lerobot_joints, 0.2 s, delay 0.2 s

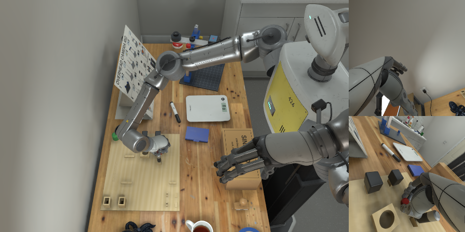R joints 69 27 -97 57 -77 92 18, 538 -142 24, 1 0 -100, -92 -39 -1, 15, tips 16 34 134, 25 65 135, 6 66 135, -11 45 62. L joints 63 108 4 133 -86 86 -122, 384 289 659, 49 3 -87, -87 -1 -49, 104, tips 9 10 133, 25 -112 135, 6 -113 135, -11 -113 131. Torso joints 923. Base. Camera 571 541 1229, -9 -58 -81, -99 16 0
{"right_j1.pos": 68.5, "right_j2.pos": 26.9, "right_j3.pos": -96.6, "right_j4.pos": 56.6, "right_j5.pos": -77.4, "right_j6.pos": 91.8, "right_j7.pos": 18.0, "right_grip.pos": 15, "right_thumb_x.pos": 15.9, "right_thumb_y.pos": 34.1, "right_thumb_z.pos": 134.0, "right_index_x.pos": 25.4, "right_index_y.pos": 64.7, "right_index_z.pos": 135.4, "right_middle_x.pos": 6.4, "right_middle_y.pos": 66.5, "right_middle_z.pos": 135.0, "right_ring_x.pos": -11.1, "right_ring_y.pos": 45.0, "right_ring_z.pos": 62.0, "left_j1.pos": 63.0, "left_j2.pos": 107.5, "left_j3.pos": 3.8, "left_j4.pos": 132.6, "left_j5.pos": -86.2, "left_j6.pos": 86.4, "left_j7.pos": -122.3, "left_grip.pos": 100, "left_thumb_x.pos": 8.8, "left_thumb_y.pos": 10.0, "left_thumb_z.pos": 133.1, "left_index_x.pos": 24.9, "left_index_y.pos": -112.4, "left_index_z.pos": 134.8, "left_middle_x.pos": 6.5, "left_middle_y.pos": -112.6, "left_middle_z.pos": 135.3, "left_ring_x.pos": -11.3, "left_ring_y.pos": -113.2, "left_ring_z.pos": 131.3, "t1.pos": 922.7, "forward.pos": 0.0, "left.pos": 0.0, "turn_left.pos": 0.0}

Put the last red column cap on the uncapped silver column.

{"right_j1.pos": 68.8, "right_j2.pos": 27.2, "right_j3.pos": -96.6, "right_j4.pos": 57.1, "right_j5.pos": -77.3, "right_j6.pos": 92.0, "right_j7.pos": 18.2, "right_grip.pos": 0, "right_thumb_x.pos": 17.9, "right_thumb_y.pos": 56.7, "right_thumb_z.pos": 126.0, "right_index_x.pos": 23.4, "right_index_y.pos": 53.7, "right_index_z.pos": 131.5, "right_middle_x.pos": 6.5, "right_middle_y.pos": 55.4, "right_middle_z.pos": 130.0, "right_ring_x.pos": -11.1, "right_ring_y.pos": 45.5, "right_ring_z.pos": 60.8, "left_j1.pos": 62.9, "left_j2.pos": 107.5, "left_j3.pos": 3.9, "left_j4.pos": 132.6, "left_j5.pos": -86.2, "left_j6.pos": 86.5, "left_j7.pos": -122.3, "left_grip.pos": 100, "left_thumb_x.pos": 8.8, "left_thumb_y.pos": 10.0, "left_thumb_z.pos": 133.1, "left_index_x.pos": 24.9, "left_index_y.pos": -112.4, "left_index_z.pos": 134.9, "left_middle_x.pos": 6.5, "left_middle_y.pos": -112.6, "left_middle_z.pos": 135.3, "left_ring_x.pos": -11.3, "left_ring_y.pos": -113.2, "left_ring_z.pos": 131.3, "t1.pos": 922.7, "forward.pos": 0.0, "left.pos": 0.0, "turn_left.pos": 0.0}
